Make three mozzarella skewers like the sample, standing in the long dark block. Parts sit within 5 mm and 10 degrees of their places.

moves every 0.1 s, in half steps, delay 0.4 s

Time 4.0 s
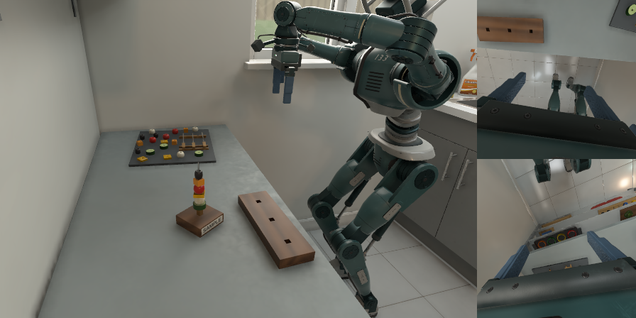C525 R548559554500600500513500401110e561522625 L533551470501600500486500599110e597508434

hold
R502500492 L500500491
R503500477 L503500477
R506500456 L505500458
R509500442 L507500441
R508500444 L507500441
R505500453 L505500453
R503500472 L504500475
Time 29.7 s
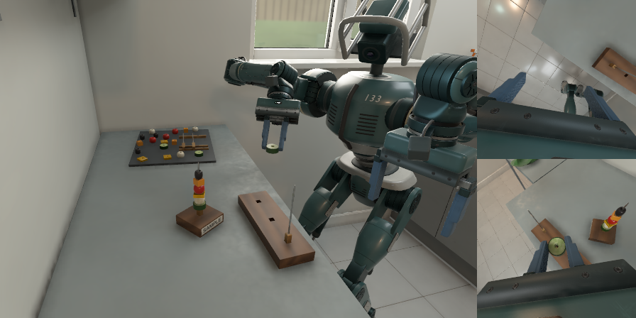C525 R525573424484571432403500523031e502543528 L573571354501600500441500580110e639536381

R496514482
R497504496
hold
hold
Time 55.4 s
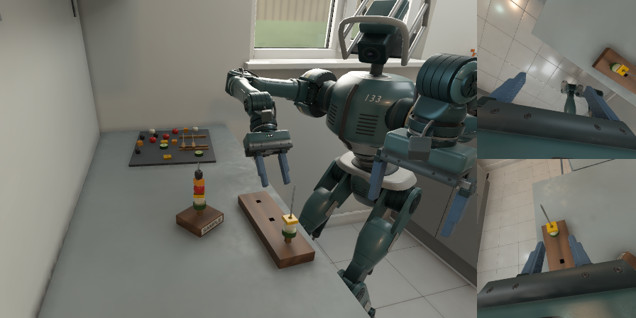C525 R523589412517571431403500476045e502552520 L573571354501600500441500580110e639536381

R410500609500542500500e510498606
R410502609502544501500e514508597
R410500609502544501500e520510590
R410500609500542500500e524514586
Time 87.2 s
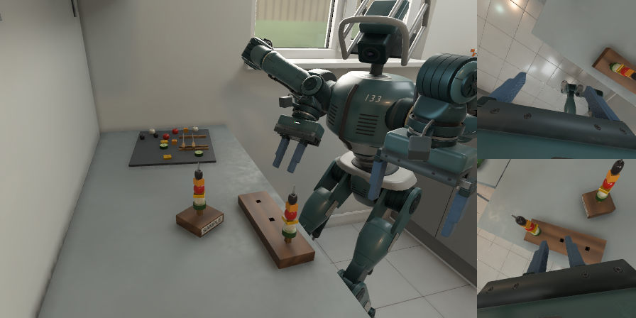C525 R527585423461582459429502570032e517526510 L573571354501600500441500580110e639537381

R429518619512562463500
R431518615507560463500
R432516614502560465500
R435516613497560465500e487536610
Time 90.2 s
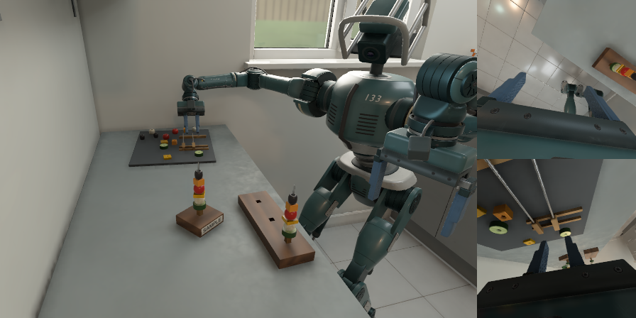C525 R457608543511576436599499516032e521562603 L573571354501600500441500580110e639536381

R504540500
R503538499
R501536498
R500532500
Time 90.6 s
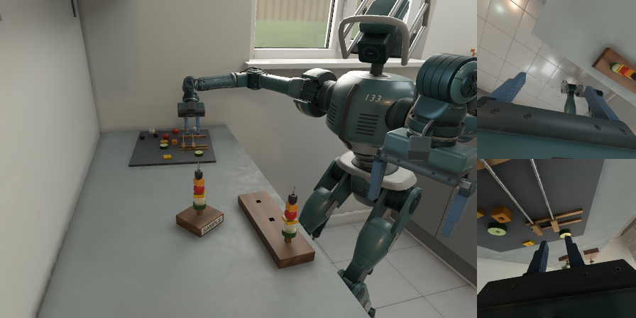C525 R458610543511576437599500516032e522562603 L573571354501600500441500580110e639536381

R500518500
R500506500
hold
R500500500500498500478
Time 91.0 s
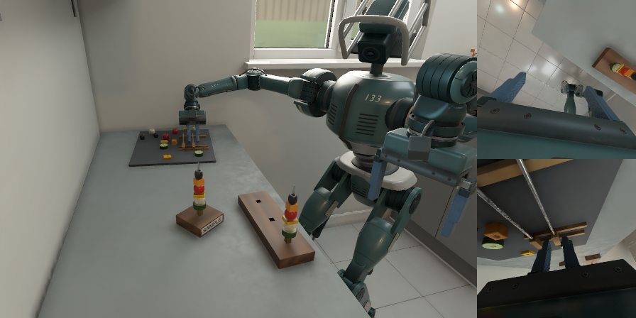C525 R458618543510577437599500516022e522563603 L573571354501600500441500580110e639536381

hold
hold
hold
hold
hold
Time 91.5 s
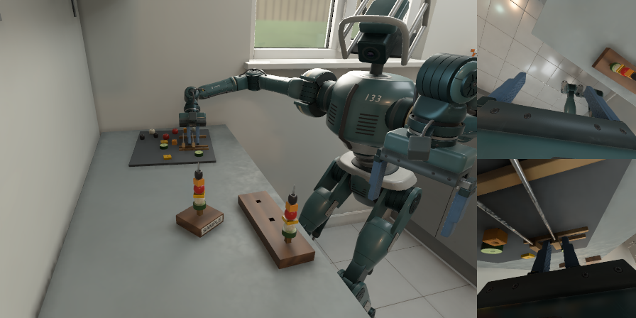C525 R458620543510577437599501517022e521563603 L573571354501600500441500580110e639536381

R500476500
R501450498499498502500
R510420485498490508500
R520408465496478518500
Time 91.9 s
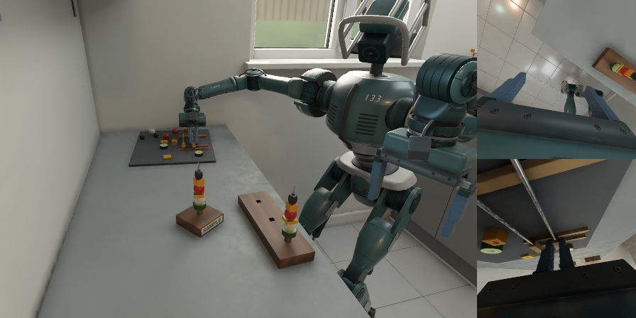C525 R458620543511577437599500517011e521563602 L573571354501600500441500580110e639536381

R536422433492458534500
R550450404487440547500
R558478388485430553500
R560496385484428555500
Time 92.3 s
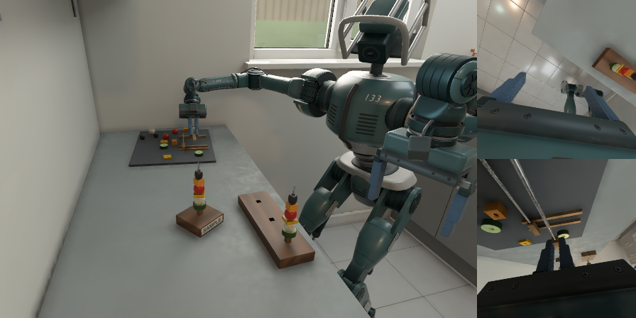C525 R459607540510576436597505522011e522563604 L573571354501600500441500580110e639536381

R562504386482430558500e479484479 Le500502500
R562504386481430560500
R559504386481432560500
R559508386482432558500
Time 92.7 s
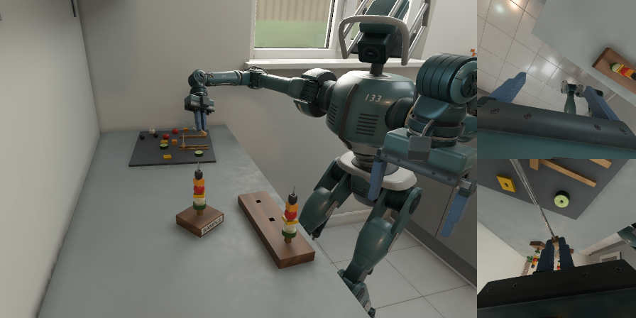C525 R472598517514574435564544563011e520561602 L573571354501600500441500580110e639536381

R560506385479432559500
R560506385479432561500
R560504385479434561500
R560504385479434561500e457486420
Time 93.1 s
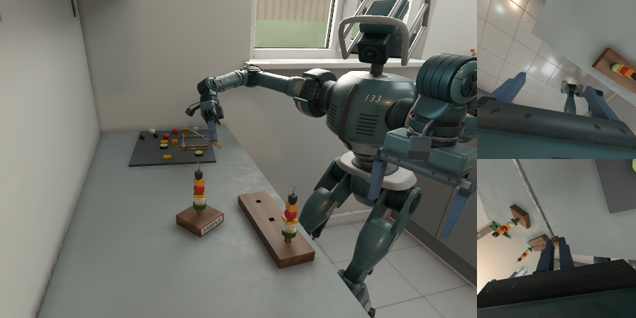C525 R483599495516572432510567574011e516558597 L573571354501600500441500580110e639537381

R560506385479434561500e460486411
R560506385476436562500e464494402
R560506385475436564500e470500398
R557504386475438564500
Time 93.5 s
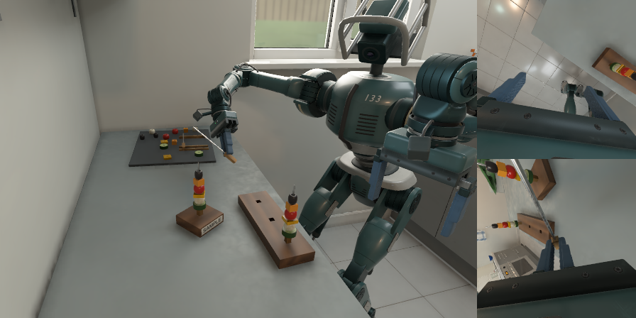C525 R497600470519569430445566551011e507556583 L573571354501600500441500580110e639537381

R555506391477442560500
R549510402478448554500
R531522433484466537500
R514534467491484518500
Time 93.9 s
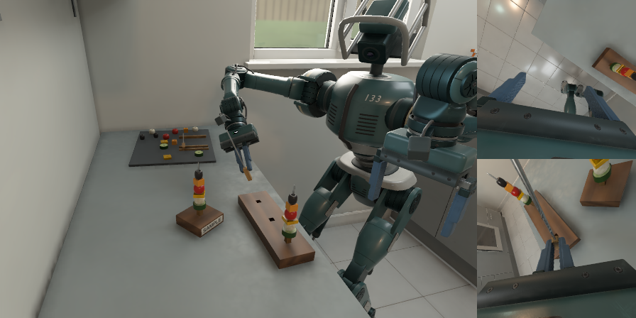C525 R510601446522566428407535504011e499554562 L573571354501600500441500580110e639537381

R504526488496494507500
hold
hold
hold
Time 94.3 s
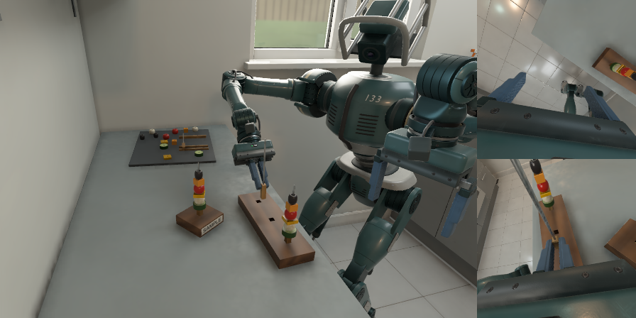C525 R519604428524564427405502470011e497556542 L573571354501600500441500580110e639537381

hold
hold
R497500501
hold
R497500501
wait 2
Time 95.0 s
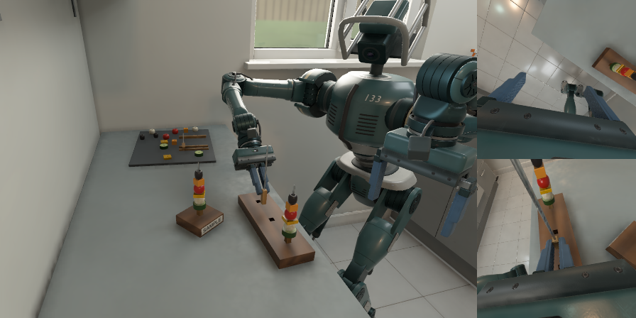C525 R519607428524564427405500469011e497558541 L573571354501600500441500580110e639537381

R507504486
R515508470
R521506457500498500500
R521504454e507496450
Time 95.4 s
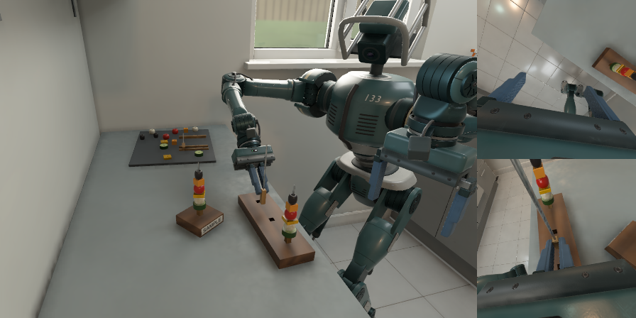C525 R519607428524564427405500469011e497558541 L573571354501600500441500580110e639537381

R516504463e507494459
R511506474500500500500
R506512487
R502520496
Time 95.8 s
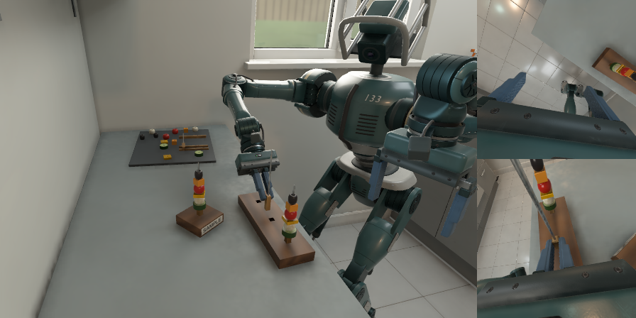C525 R522608421525564427405500468011e498559535 L573571354501600500441500580110e639537381

R500524500
R500528500
R500528500
R499524502500500500517
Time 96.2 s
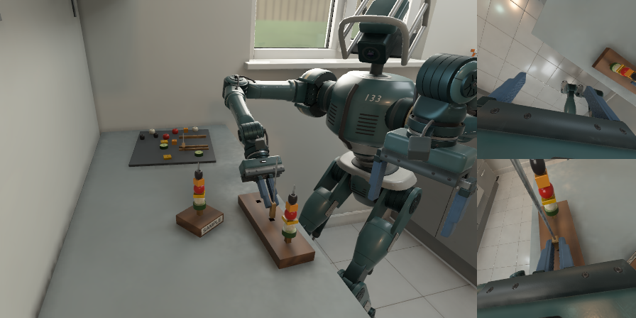C525 R524610416525564427405500468011e499558528 L573571354501600500441500580110e639537381

R500514500
hold
R500500500
hold
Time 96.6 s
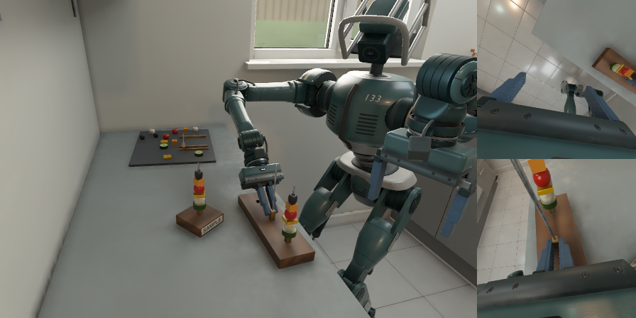C525 R524616416525564427405500468011e499561527 L573571354501600500441500580110e639537381

hold
hold
hold
hold
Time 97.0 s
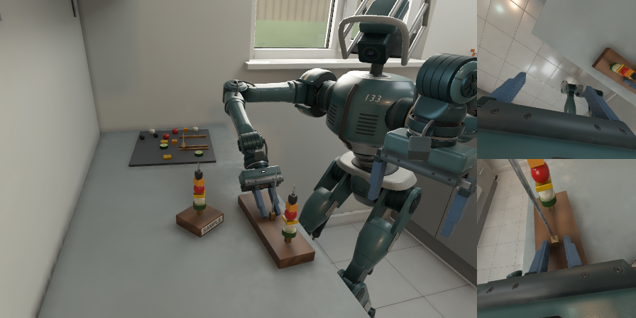C525 R524617416525564427405500468028e499562527 L573571354501600500441500580110e639537381

R495484515
R487466534
R479444555
R472434573500500500521
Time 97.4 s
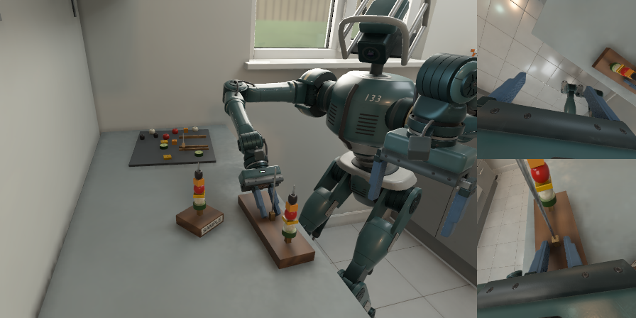C525 R524617416525564427405500468028e499562527 L573571354501600500441500580110e639537381

R458444593503498499500
R446462607
R438480614504498502500e512508615
R435490617504498502500e521508611
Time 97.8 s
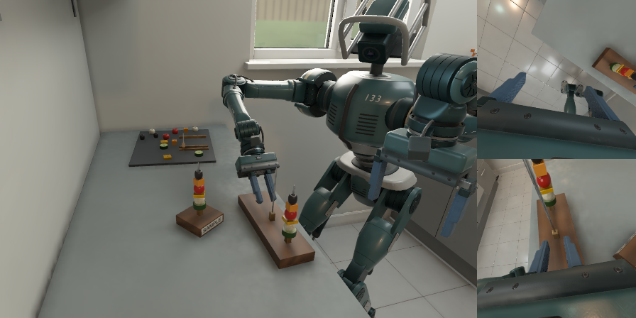C525 R520607427525564427405500468031e497558540 L573571354501600500441500580110e639537381

R433494616504498502500e528510606
R433496616504498500500e533510595
R435496617504498500500
R433494616504498502500
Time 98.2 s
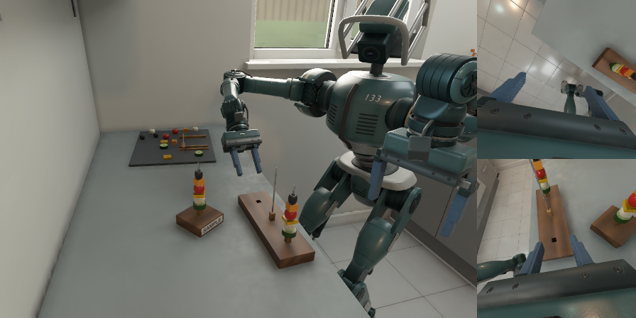C525 R509601448525566429406500467049e498558559 L573571354501600500441500580110e639537381

R431494615504498502500
R433496616504496500500
R433494616504496500500
R433494616504498502500e529498537
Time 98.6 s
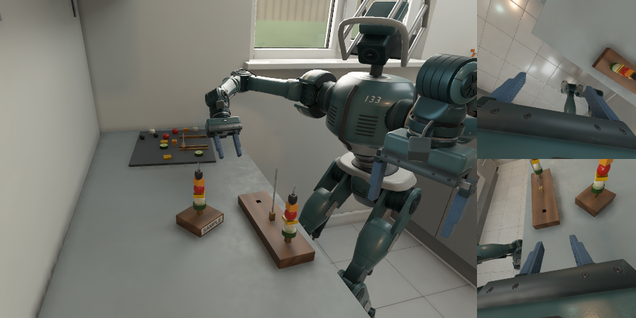C525 R495599473525567430406500466049e505561580 L573571354501600500441500580110e639537381

R433502616504498502500e523496530
R435512613504498500500
R447544592
R460572567504500502500
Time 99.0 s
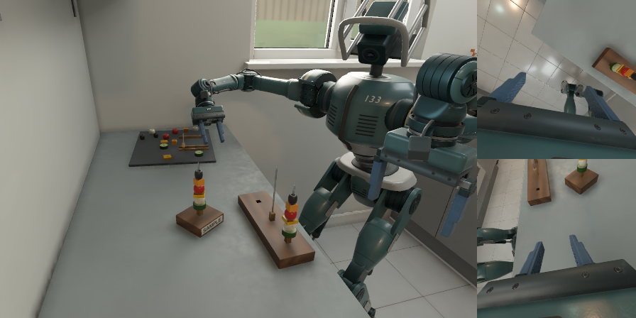C525 R481598498526569432407500464049e512563592 L573571354501600500441500580110e639537381

R477576538
R491560513
R499534502
hold
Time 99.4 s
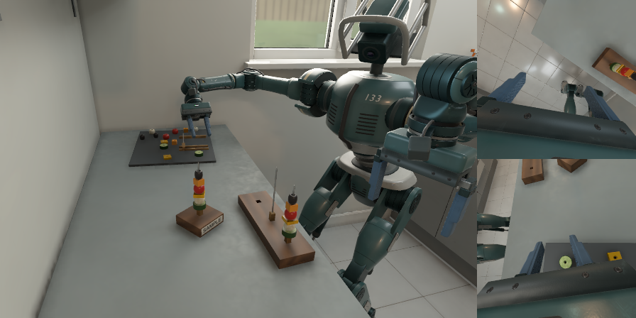C525 R468603520527570434407501463049e516563597 L573571354501600500441500580110e639536381

hold
hold
hold
hold
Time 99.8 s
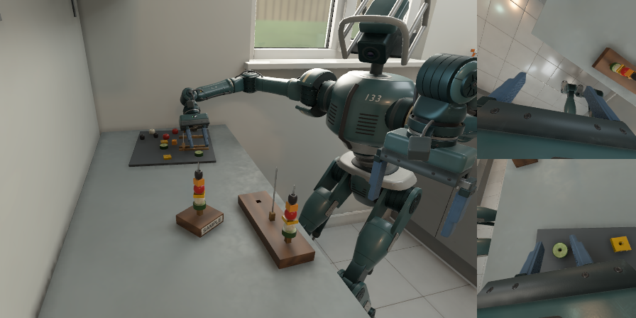C525 R466614523526571434407500463049e516565597 L573571354501600500441500580110e639537381

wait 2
R500512500498500499497
R497524501
R497532501
R497532501500500500497
R500524500
R500514500500500500497
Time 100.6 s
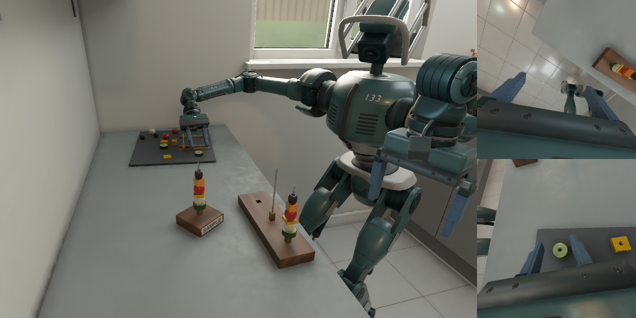C525 R466615523526571434407500463048e516565597 L573571354501600500441500580110e639536381

hold
R500500500500500500497
hold
R500500500500500500497
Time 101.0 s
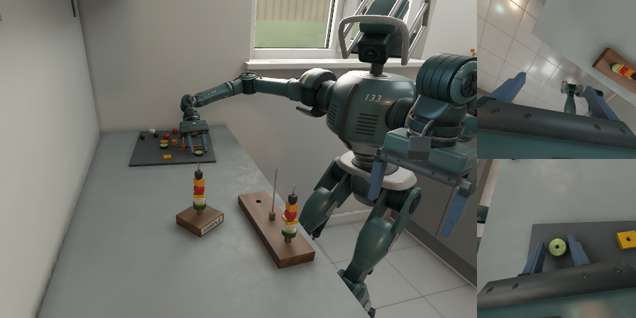C525 R466621523526570434407500463043e515566596 L573571354501600500441500580110e639536381

hold
R500500500500500500497
hold
R500492500
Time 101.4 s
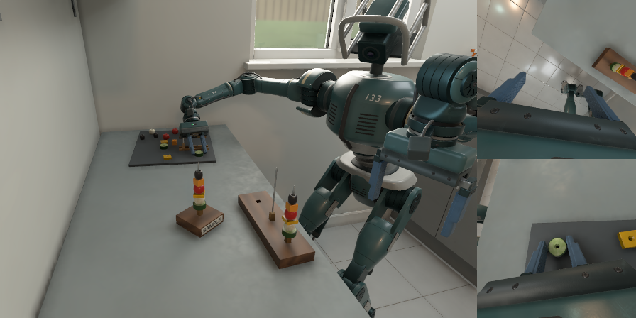C525 R466621523526570434407500463037e515566595 L573571354501600500441500580110e639536381

R500470500500500500497
R501440498
R506410492
R513392478
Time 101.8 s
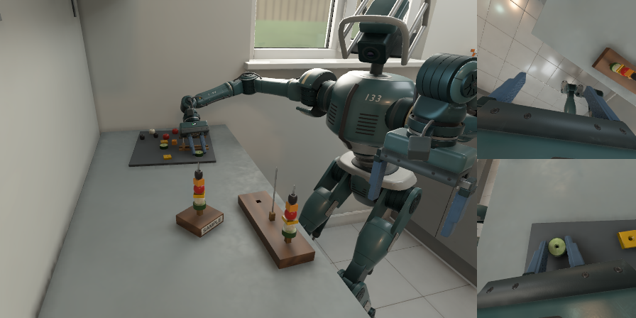C525 R466621523526570434407500463032e515566595 L573571354501600500441500580110e639536381

R525388454
R537402431e490478488 Le500502500
R549424411500502500500
R558448397
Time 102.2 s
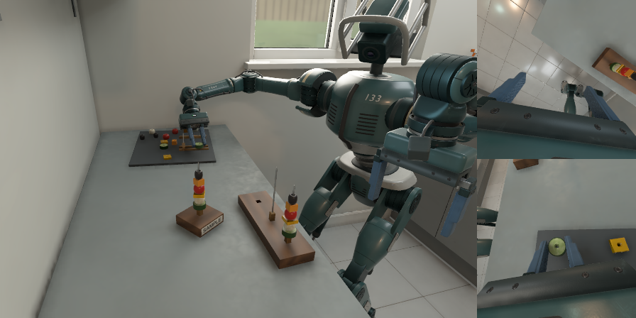C525 R466610522526570434407500463031e516564597 L573571354501600500441500580110e639536381

R563470388
R564482385500502500500
R565486383
R565486383e466476438
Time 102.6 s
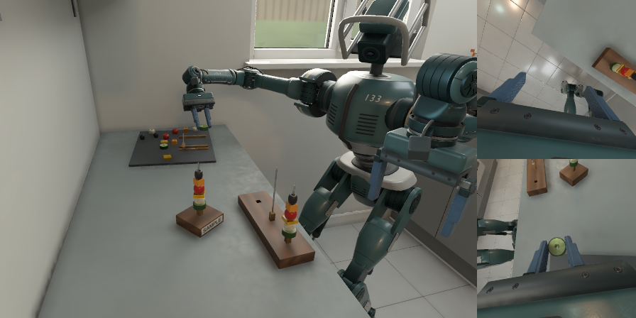C525 R474589509526571434407500464031e514560595 L573571354501600500441500580110e639537381

R564488385498502499500
R564488385
R564488385
R565486383500502500500
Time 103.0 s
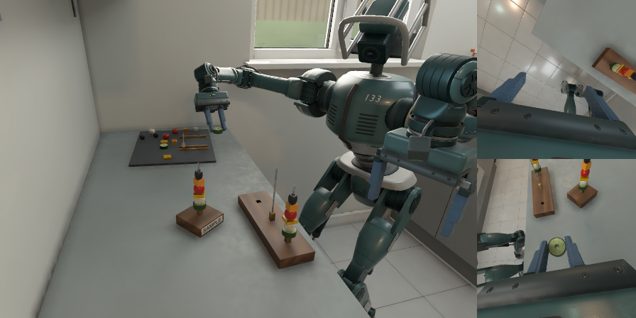C525 R488584484525571434406500465031e508558585 L573571354501600500441500580110e639537381

R564486385
R563488388498502499500e491466397
R559490391498502499500
R550490404
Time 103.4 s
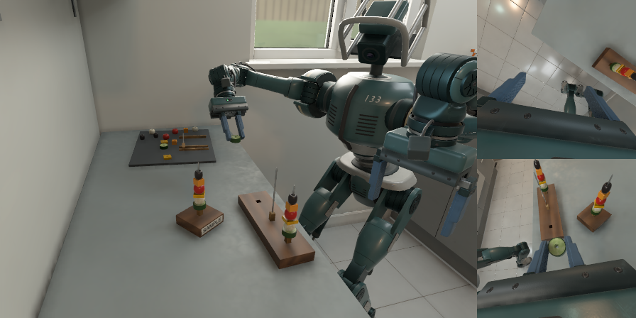C525 R502581459525571434406500465031e501552568 L573570354501600500441500580110e639537381

R538492428500502500500
R522494455
R510498480
R503500495
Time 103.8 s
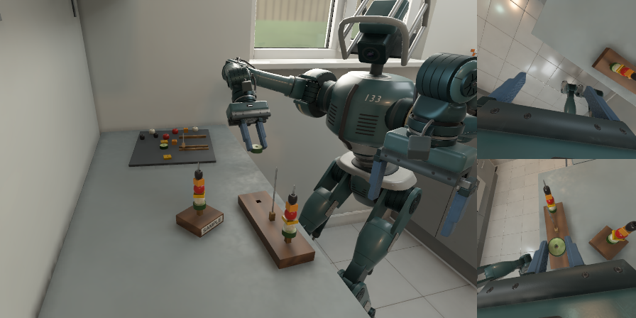C525 R516578435524571434406500467031e499546545 L573570354501600500441500580110e639537381

hold
hold
R503496486
R508494470
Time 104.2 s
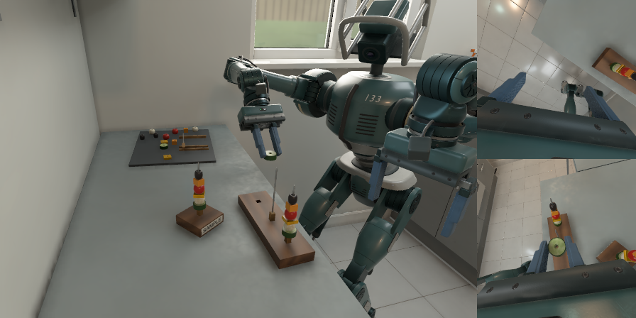C525 R522577424523571434405500467031e500543534 L573571354501600500441500580110e639537381

R513498460
R513502460
R510506471
R505508485
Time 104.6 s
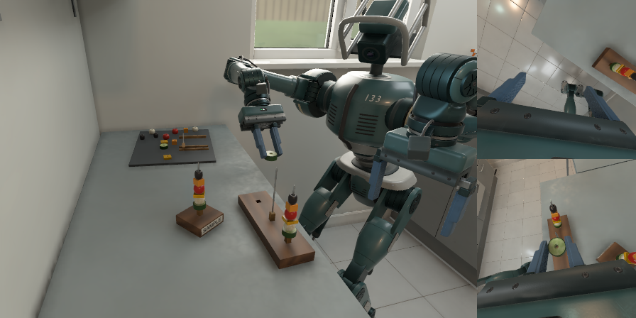C525 R523576421523571433405500467031e501543533 L573571354501600500441500580110e639537381

R501516494
R498526499
R500544500
R500562500
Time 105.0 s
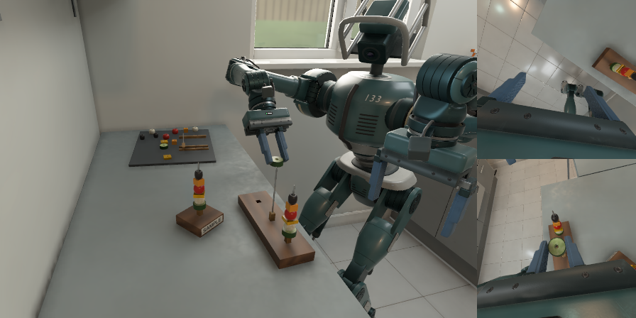C525 R525577414523571434405500467031e503543525 L573571354501600500441500580110e639537381

R500584500e494528499
R500596500
R500592500
R500578500
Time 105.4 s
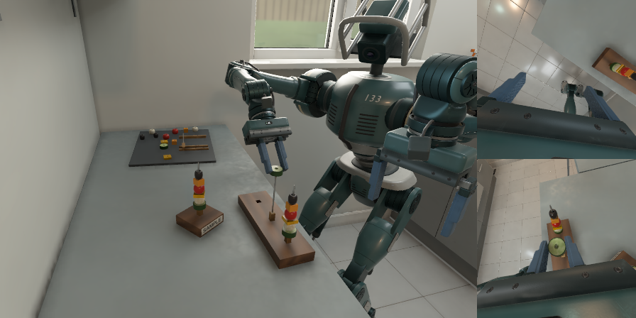C525 R525585414523571434405500467031e502545524 L573571354501600500441500580110e639537381

R500556500
R500536500500502500516
R497518501
R500506500500500500500
